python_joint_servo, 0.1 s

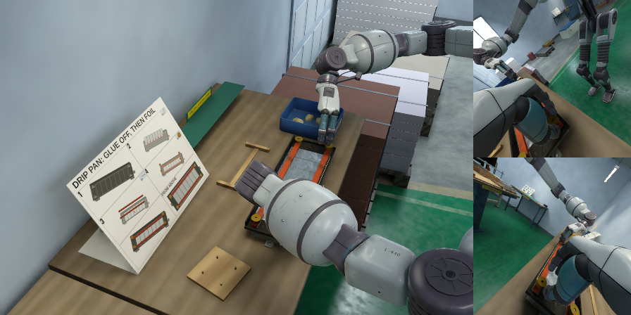R joints 85 48 -72 101 117 -60 -63, 626 -66 94, -6 27 -96, -17 95 28, 35, tips 22 31 153, 29 85 155, 6 86 155. L joints 94 65 -83 96 119 -77 -88, 612 329 69, -1 -1 -100, 37 93 -1, 18, tips 22 -37 153, 30 -79 154, 6 -73 154. Torso joints 486. Base. Camera 425 1114 962, 31 -71 -64, -92 -40 0
right.servo_j([1.476, 0.842, -1.252, 1.762, 2.051, -1.052, -1.101])
right.gripper.move(0.035)
right.move_thumb(0.022, 0.031, 0.153)
right.move_index(0.029, 0.085, 0.155)
right.move_middle(0.006, 0.086, 0.155)
left.servo_j([1.640, 1.127, -1.451, 1.672, 2.083, -1.346, -1.527])
left.gripper.move(0.018)
left.move_thumb(0.022, -0.037, 0.153)
left.move_index(0.030, -0.079, 0.154)
left.move_middle(0.006, -0.073, 0.154)
torso.move(0.486)
base.move(0.000, 0.000, 0.000)

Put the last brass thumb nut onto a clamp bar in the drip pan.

right.servo_j([1.468, 0.841, -1.252, 1.762, 2.045, -1.047, -1.104])
right.move_thumb(0.022, 0.031, 0.154)
right.move_middle(0.006, 0.085, 0.155)
left.servo_j([1.609, 1.157, -1.419, 1.651, 2.182, -1.322, -1.540])
left.gripper.move(0.019)
left.move_index(0.031, -0.079, 0.154)
left.move_middle(0.006, -0.074, 0.154)
